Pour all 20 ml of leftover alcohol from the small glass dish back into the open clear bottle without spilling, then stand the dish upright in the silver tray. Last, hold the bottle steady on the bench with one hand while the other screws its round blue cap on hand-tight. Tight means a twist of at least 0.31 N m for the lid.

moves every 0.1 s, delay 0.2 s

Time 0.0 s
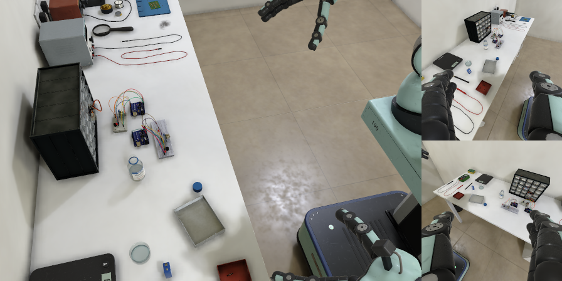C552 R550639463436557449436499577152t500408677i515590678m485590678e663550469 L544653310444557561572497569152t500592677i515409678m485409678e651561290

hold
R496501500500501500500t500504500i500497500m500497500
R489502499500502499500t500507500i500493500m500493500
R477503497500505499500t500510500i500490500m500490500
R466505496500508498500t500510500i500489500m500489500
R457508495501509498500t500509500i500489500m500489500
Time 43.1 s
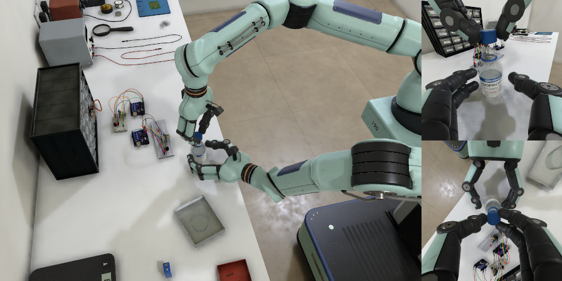C552 R486704422500600500438500421017t500480676i515521678m485519677e556631476 L488727420423526558560500580062t500545676i515461678m485461678e576636343

L500500500t500495500i500505500m500505500
Lt500495500i500505500m500505500
Lt500495500i500505500m500505500
Lt500495500i500505500m500505500
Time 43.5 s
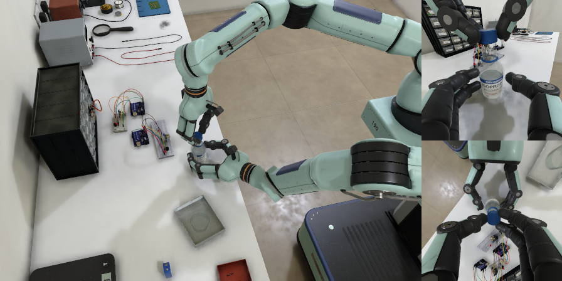C552 R486704422500600500438500422017t500480676i515521678m485519677e556631476 L487727420423526558560500580050t500540676i515466678m485467678e576636343

Lt500499500i500505500m500505500
Lt500496499i500503499m500503499
Lt500487497i500509497m500509497
Lt500479493i500514495m500514495
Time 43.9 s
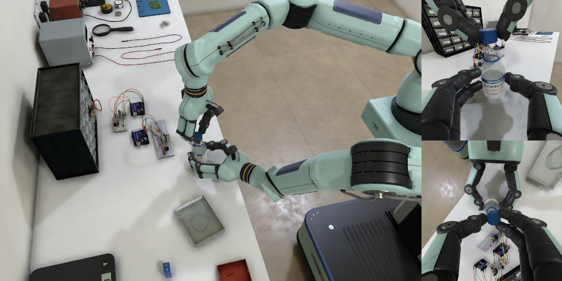C552 R486704422500600500438500422017t500480676i515521678m485519677e556631476 L487727420423526558560500580043t500536677i515470678m485470678e576636343

Lt500478493i500515495m500515495
Lt500478493i500516495m500516495
hold
R501501500
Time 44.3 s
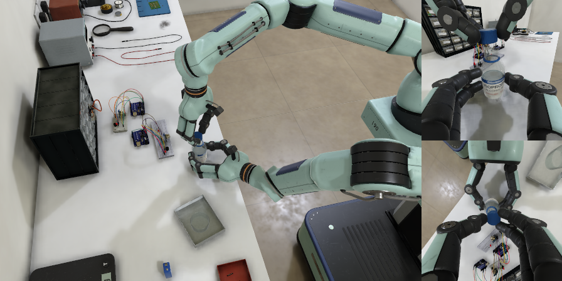C552 R486704422500600500438500422017t500480676i515521678m485519677e556631476 L487728420423526558560500580040t500534676i515472678m485472678e576636343

R502504502
R503507503
R502509502
R501510500
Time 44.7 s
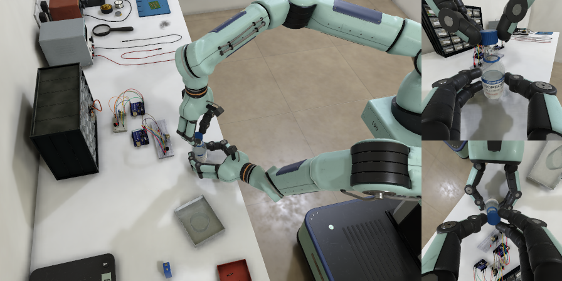C552 R486705422500600500438500422017t500480676i515521678m485519677e556631477 L487728420423526558560500580039t500534676i515472678m485472678e576636343

R500510500
R500508500
hold
R501502500500504500500
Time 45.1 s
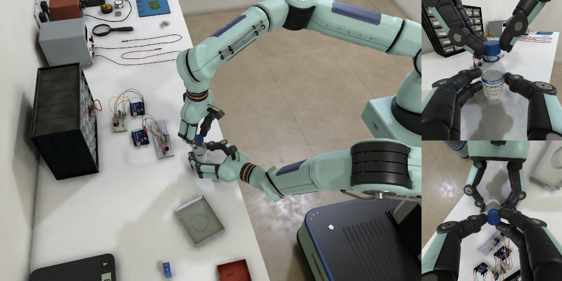C552 R487709422500600500438500421017t500480676i515521678m485519677e556633478 L487728420423526558560500580039t500534676i515472678m485472678e576636343

R501502500500512500500e500501501
R501502500500521500500
R501502500500531500500
R501502500500540500500
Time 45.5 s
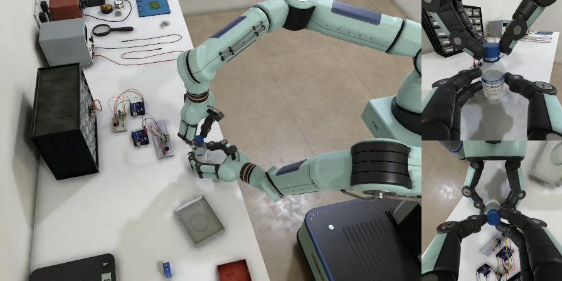C552 R487709422500600500432500426017t500480676i515521677m485519677e556633478 L487728420423526558560500580039t500534676i515472678m485472678e576636343

R501502500500545500500
R501502500500547500500
R501502499500547500500
R501502499500547500500e501488494
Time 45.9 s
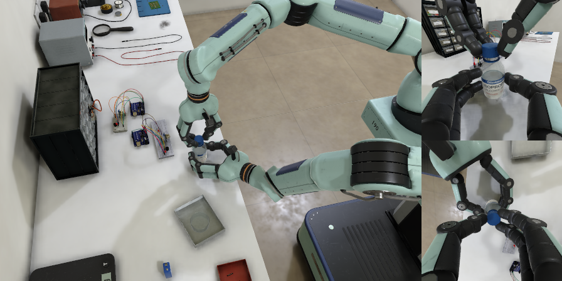C552 R487710422500600500404500472017t500480676i515521677m485519677e556628476 L487728420423526558560500580039t500534676i515472678m485472678e576636343

R500502499500547500500
R500502499500548500500
R500502499500548500500
R499502500500549500500
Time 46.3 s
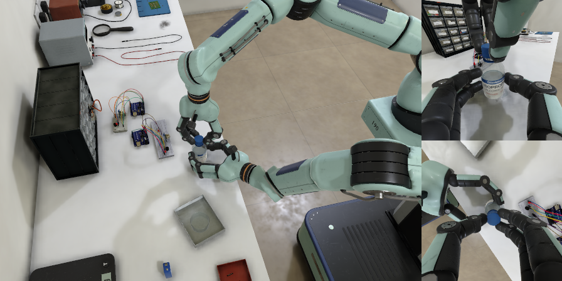C552 R488710421500600500408500539017t500480676i515521677m485519677e557622474 L487728420423526558560500580039t500534676i515472678m485472678e576636343

R499502500500550500500
R499502500500550500500
R499503500500550500500
R499503500500550500500
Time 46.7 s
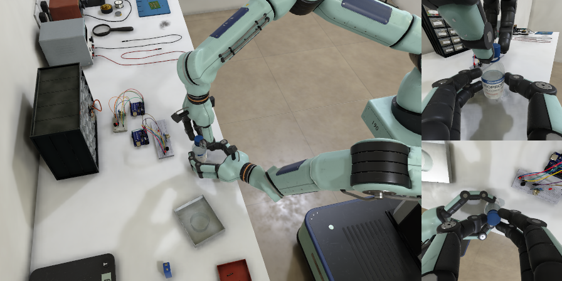C552 R487710421500600500456500590017t500480676i515521677m485519677e558616469 L487728420423526558560500580039t500534676i515472678m485472678e576636343

R499503501500549500500
R499504501500549500500
R499504501500550500500
R499504501500550500500
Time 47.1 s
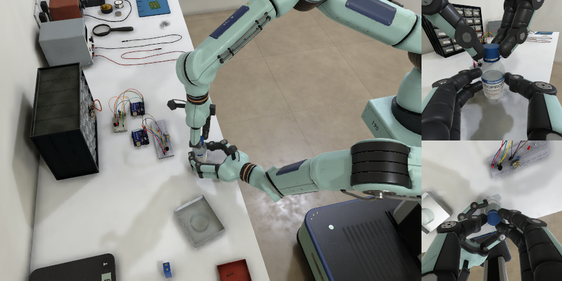C552 R487710420500600500526500597017t500480676i515521677m485518677e558611464 L487728420423526558560500580039t500534676i515472678m485472678e576636343

R499505502500550500500
R499505502500549499500
R499505502500549499500
R500505502500547500500e499498492
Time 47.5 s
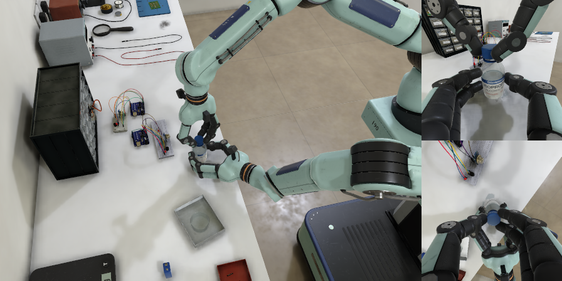C552 R486710421499600500584501555017t500480676i515521677m485518677e559607459 L488728420423526558560500580039t500534676i515472678m485472678e576636343

R500506502500545500500e500500497
R500506502500543500500e499502499
R500505502500543499500e499503500
R501505502500543499500e499503501
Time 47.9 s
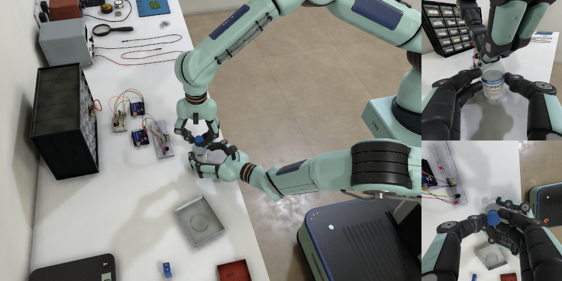C552 R486710421500600500599500490017t500480676i515521677m485518677e560605455 L488728420423526558560500580039t500534676i515472678m485472678e576636343

R501506502500543500500e499502501
R501505502501540500500e499502503
R501505502500536500500e497505506
R500505502500531500500e497508509 Lt500481495i500518494m500518494
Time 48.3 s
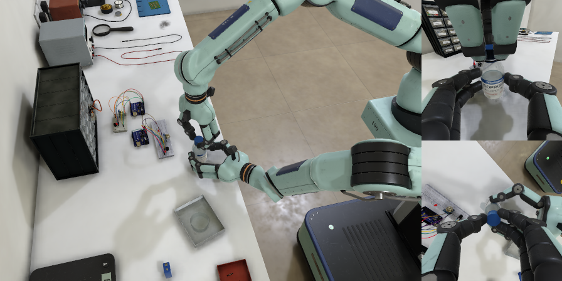C552 R486711422500600500575500434017t500480676i515519677m485520677e560605456 L488728420423526559561500579039t500533675i515471678m485471678e576636343

R501504502500526500500i500488496m500482494e498508511
R500504501500519500500e497507507
R500504501501510500500i500492498m500480494e498505502
hold
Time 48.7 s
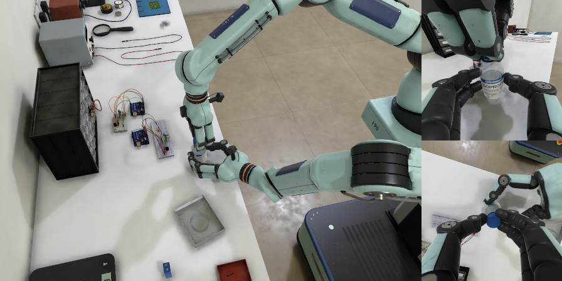C552 R486711422500600499540500408016t500480676i515515675m485522677e559607459 L487727420424526559561500579039t500532675i515470678m485471678e576636342

hold
hold
R500502500500501500500t500511496i500496499m500488497
R500501500500500500500t500501500i500499500m500499500e499503504 L501500500500500500500
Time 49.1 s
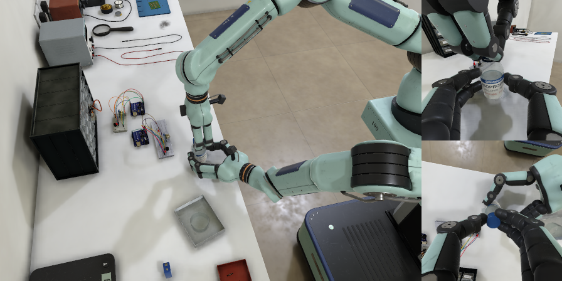C552 R486711422500600500533500405015t500481676i515515676m485522678e559607460 L487727420424526559561500579039t500532675i515470678m485471678e576636342

Rt500499500i500501500m500501500e499504505
R500501500
R500500500t500500499i500502500e499504504
Rt500499499m500500499e499505505
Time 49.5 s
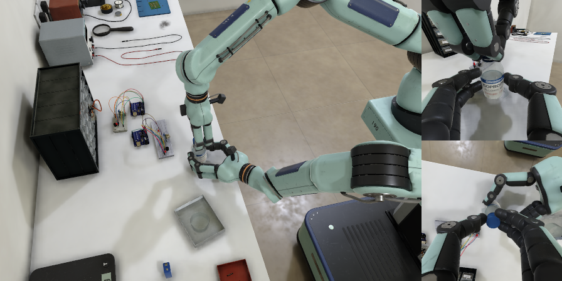C552 R486711422500600499533499406018t500479677i515515676m485524678e559608462 L487727420424526559561499579039t500533675i515471678m485471678e576636342

R499499500t500496499i500506500m500504499
R500497499t500490500i500514502m500508500e499504504
R500496499t500487500i500520502m500512500e499504505
R500495500t500487501i500524502m500512501e500503505 L500500500
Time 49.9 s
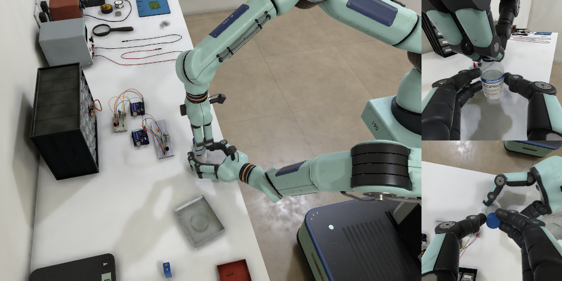C552 R486711422500600500533500406021t500477676i515516675m485526678e559609463 L487727420424526559561499579039t500533676i515471678m485471678e576636342

R500491500500499500500t500488500i500516501m500511500e500502506
R500485500500497500500i500507500e502498505
R500475500500494500500t500495500i500501500m500503500e504491502
R501465500500491500500m500499500e506487502 L500499500
